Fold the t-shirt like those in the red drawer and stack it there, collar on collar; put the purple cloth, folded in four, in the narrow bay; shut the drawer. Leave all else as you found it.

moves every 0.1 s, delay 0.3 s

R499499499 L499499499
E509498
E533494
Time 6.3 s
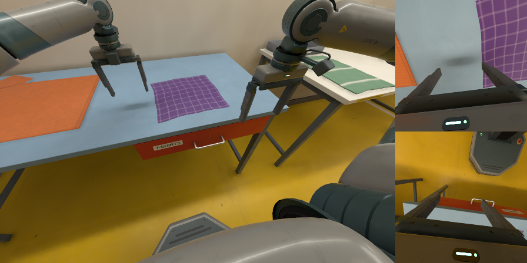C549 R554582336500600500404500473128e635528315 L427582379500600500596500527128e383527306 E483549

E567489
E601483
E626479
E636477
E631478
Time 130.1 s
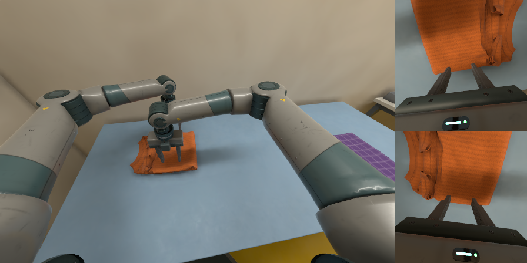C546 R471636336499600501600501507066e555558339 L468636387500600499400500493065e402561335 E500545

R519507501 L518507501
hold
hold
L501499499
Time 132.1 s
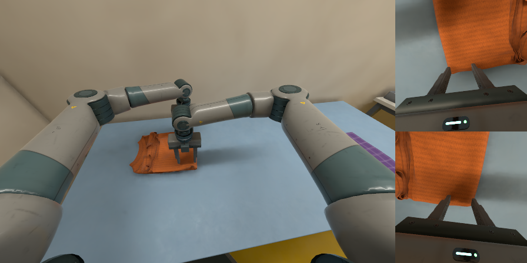C546 R487641337500600500600500507066e570560338 L483641389500600500400500493065e415563339 E500545

R501515498 L501515498
R501514498 L501513498
R501511499 L501510498
R500509499 L501508498
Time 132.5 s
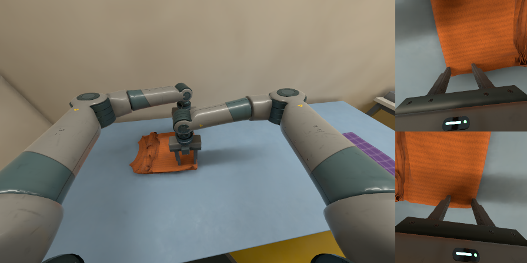C546 R487645337500600500600500507066e570563338 L484645388500600500400500493065e416566338 E500545

hold
hold
L500501499
hold
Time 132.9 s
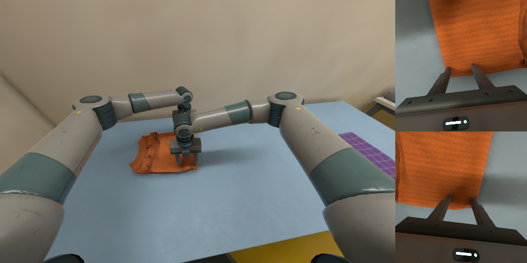C546 R487649337500600500600500507066e570566338 L484649388500600500400500493065e416568338 E500545

hold
hold
R501501498500500500497 L500500499500500500497
hold
L500500499500500500497
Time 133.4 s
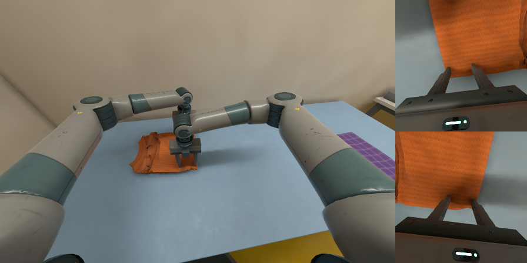C546 R487649337500600500600500507066e570566338 L484649388500600500400500493065e416568338 E500545

R501501499500500500497
L500500499500500500497
R501501499500501501497
L500500499500500500497
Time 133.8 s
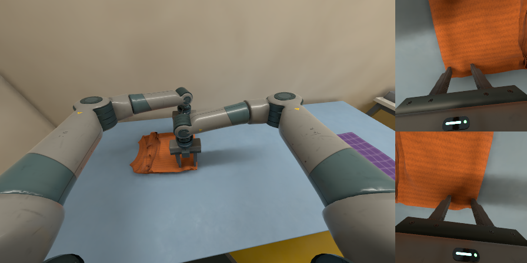C546 R487649337500600500600500507060e570566338 L484650388500600500400500493059e416568338 E500545

R501501498500500500497
R501501499500500500500 L501500499500500500497
R501501499500500500497
L500499499500500501497
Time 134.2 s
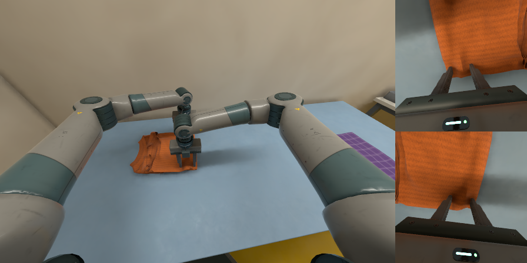C546 R487649337500600500600500506054e570566338 L484650388500600500400500494053e416569338 E500545

R501501499500500500497
L500499499500500501497
R500500498500500500497 L500500499
L500500499501500500497
